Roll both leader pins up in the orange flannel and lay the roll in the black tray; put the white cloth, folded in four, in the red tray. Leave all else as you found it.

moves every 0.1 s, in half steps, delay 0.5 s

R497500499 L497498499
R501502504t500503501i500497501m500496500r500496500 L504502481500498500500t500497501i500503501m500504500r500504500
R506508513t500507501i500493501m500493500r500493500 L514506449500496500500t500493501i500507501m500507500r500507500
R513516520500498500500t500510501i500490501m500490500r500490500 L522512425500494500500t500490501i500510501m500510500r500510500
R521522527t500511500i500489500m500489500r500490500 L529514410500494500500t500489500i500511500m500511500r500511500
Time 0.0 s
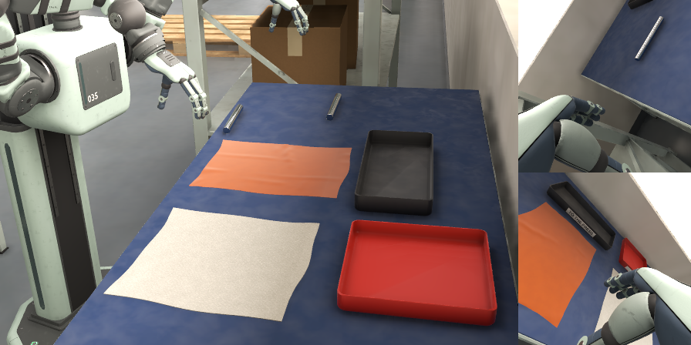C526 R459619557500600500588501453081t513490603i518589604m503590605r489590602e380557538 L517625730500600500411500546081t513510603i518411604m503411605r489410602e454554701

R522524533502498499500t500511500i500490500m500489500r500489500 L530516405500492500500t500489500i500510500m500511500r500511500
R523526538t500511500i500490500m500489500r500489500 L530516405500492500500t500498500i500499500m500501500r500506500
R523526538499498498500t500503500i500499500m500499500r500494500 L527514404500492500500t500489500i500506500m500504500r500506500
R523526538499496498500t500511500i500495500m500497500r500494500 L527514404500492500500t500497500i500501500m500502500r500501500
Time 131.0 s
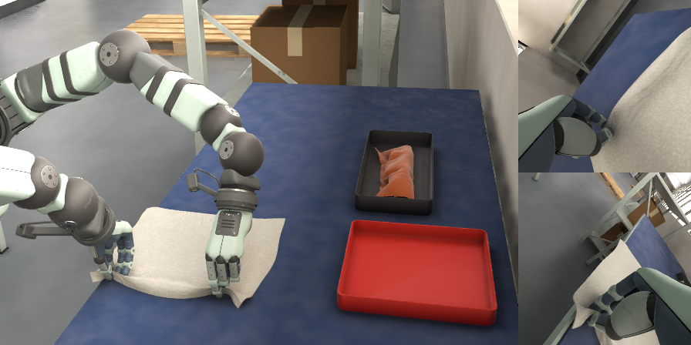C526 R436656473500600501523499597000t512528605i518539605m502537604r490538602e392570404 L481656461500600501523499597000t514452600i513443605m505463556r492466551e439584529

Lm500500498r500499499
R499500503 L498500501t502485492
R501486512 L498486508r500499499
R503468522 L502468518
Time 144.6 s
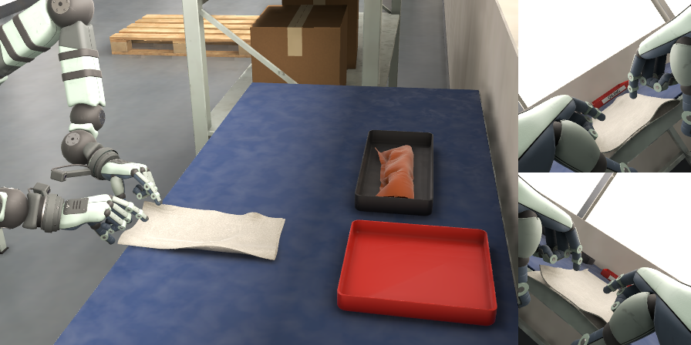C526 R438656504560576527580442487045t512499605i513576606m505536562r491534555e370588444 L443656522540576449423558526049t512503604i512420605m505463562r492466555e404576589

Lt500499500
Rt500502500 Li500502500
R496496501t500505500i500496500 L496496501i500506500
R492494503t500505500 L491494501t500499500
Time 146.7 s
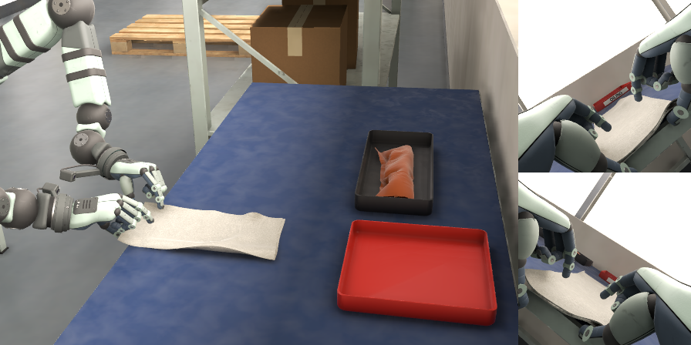C526 R441654503560575527580441487026t513514604i513568606m505536563r492534556e368587443 L446654522540575448423559526038t512503604i513442605m505463562r492466555e403574590

Rt500504500i500494500 L500500500i500505500
R498500501t500504500i500493500 L498500501i501505500
R497502499t500504500i500493500 L496502501i501506500
R496502501t500504500i500493500 L494502502t500497500i500503499
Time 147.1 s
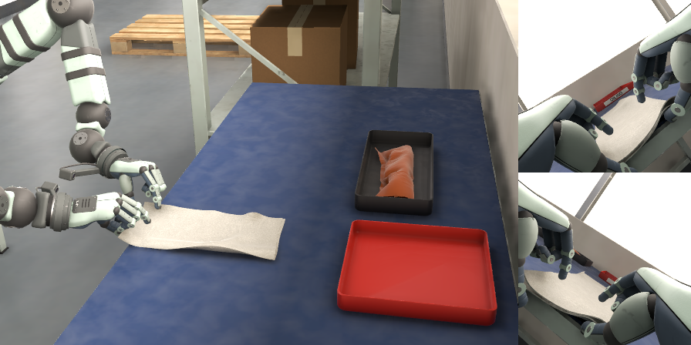C526 R441653503560575527580441487018t513518604i513561606m505536563r492534556e368587442 L445653522540575448423559526035t512503604i513448605m505463562r492466555e402574590

R496502501t500504500i501493500 Lt500490501i501507497m500501499r500500499
R496500501t500504500i501493499 L497500502t500497500i500502500m500500501r500500501
Rt500505500i501493499 Lt500496500
Rt500505500i501494499 Lt500497499m500500501r500500501
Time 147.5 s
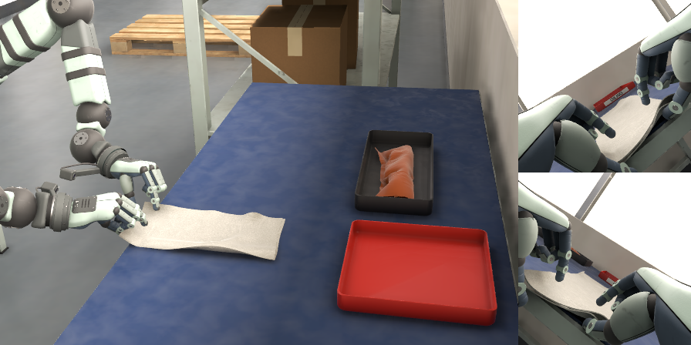C526 R441654503560575527580441487011t513522604i513554606m505536563r492534556e368587442 L446654522540575448423559526032t512503604i513453606m505463562r492466555e402574590

Rt500505500i501496499 Lt500495500
R502488499t500505500i501495499 L502488499t500494500
R504476499t499506500 L505474497t500492500
R507468500t499507499 L506468498t500492500i500502499
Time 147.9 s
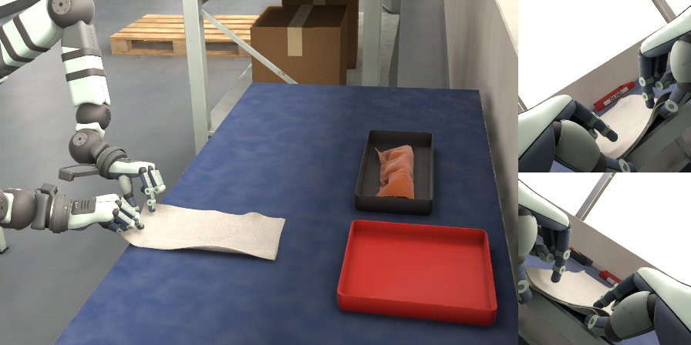C526 R440654503560576527580441487002t513527605i514546606m505536563r492534556e368587442 L445654522540575448423559526023t512497605i514459604m505463562r492466555e403574590

R507466500i500495498m500500499r500500499 L506466498t500492500i501503499
R507468500t501515495i502488495m500500498r500500498 L506468498t500492500
R506472501t502521492i503482492m500500497r500500497 L504472499t500493500i500501500
R503482501t502524491i503480490m500500497 L502484499t500493500
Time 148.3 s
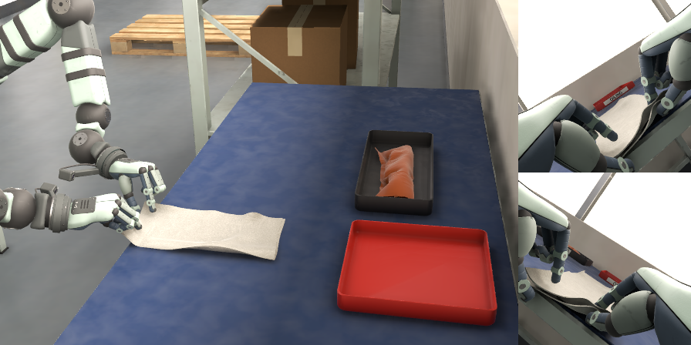C526 R440653503560575527580441487000t513530605i515543606m505536563r492534556e368587442 L445653522540575448423559526020t512493605i514458605m505463563r492466556e402573590

Ri500482491m500500497r500500498 Lt500493500i500501500
Ri502481490m500500497r500500498 Lt500493500
Rr500500498 L498498501t500493500
Rm500500497r500500498 Lt500494500
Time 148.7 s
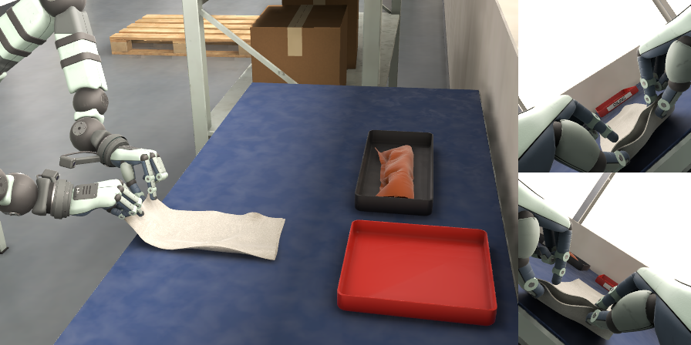C526 R442646503560575527580441487000t513530606i518541605m505536562r492534555e365582441 L447646521540575448424559526008t513483605i515461604m505463562r492466556e398567593

Rr500500498 Lt500493500
Rm500500498r500500498 Lt500492499
Rm500500498r500501498 Lt500492499
Rr500501498 Li500501500
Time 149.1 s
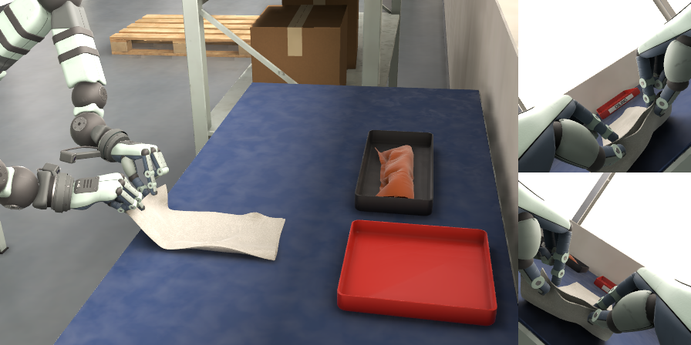C526 R443644503560575527580441487000t511532606i514542605m505537558r492534552e365582441 L447644521540575448423559526001t513476605i515461604m505463562r492466556e397567593

Rm500501498 Lt501490497i501507497m500500499r500500499
Rr500501499 Lt501484494i502514494m500500497r500500497
Rr500501499 Lt502479492i503519491
Lt502477492i503519491m500500497
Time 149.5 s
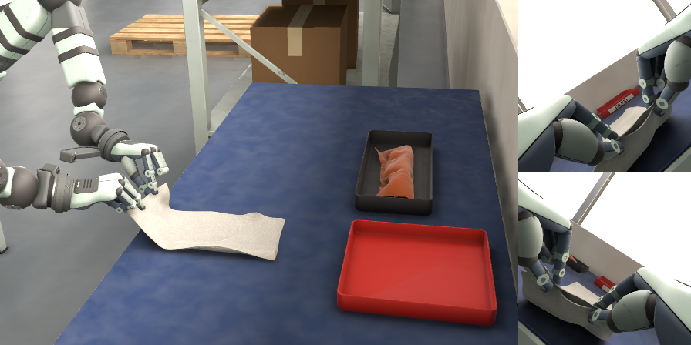C526 R443644503560575527580441487000t512532605i515542605m505537555r492534549e365582441 L447644521540575448423559526000t512471605i514458605m505463563r492466556e397566593

Rr500501499 Lm500500497r500500498
Lr500500498
Lm500500497r500500498
Lr500500498
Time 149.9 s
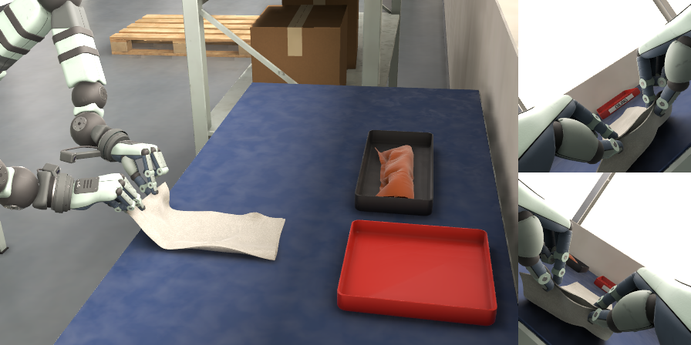C526 R443644503560575527580441487000t512532605i515542605m505538553r492535548e365582441 L447644521540575448423559526000t513470605i515459605m505463560r492466554e397566593

Lm500500497r500500498
L499500498t502480492i503517492m500500499
L502504499t501488495i501508496m500500502r500500501
L503506498t501499498i499495499m500500505r500500505
L504504499t501504499i499490500m500500505
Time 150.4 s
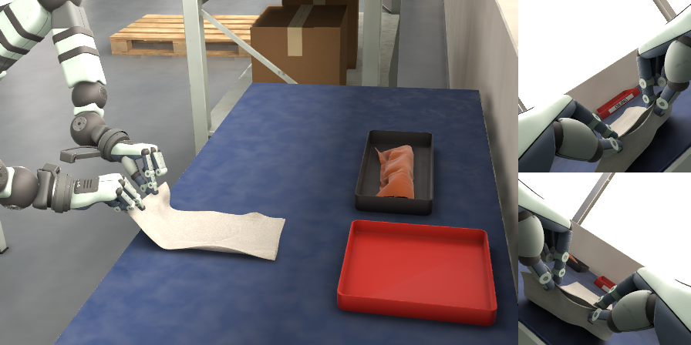C526 R443644503560575527580441487000t512532605i515542605m505538553r492536547e365582441 L447644521540575448423559526000t512470606i515459605m505463556r492466551e397566593

L504504499t501505500i499489500m500500505r500500504
L503502501m500500502
L502500499t500502500i499497500m500500502
hold
hold
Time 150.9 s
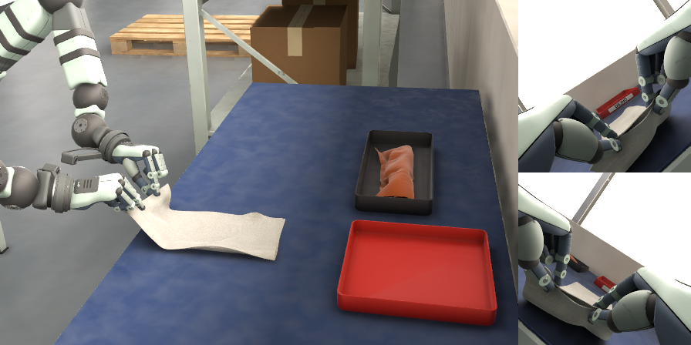C526 R443644503560575527580441487000t512532605i515542605m505538553r492536547e365582441 L448645521540575448423559526000t512469605i514457605m505463557r492466551e398567592

hold
hold
hold
L498500501
